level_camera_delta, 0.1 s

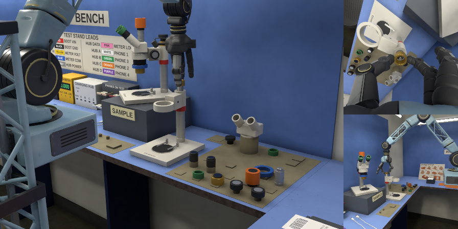R 26 325 1552, 2 100 4, 19 -4 98, 29, tips 0 -28 175, 30 94 176, 0 24 177, -30 95 176. Base. Camera 599, 0 29 96, 100 2 0

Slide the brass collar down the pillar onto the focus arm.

R500501501500500500485t500525490i500500500m500463482r500500500
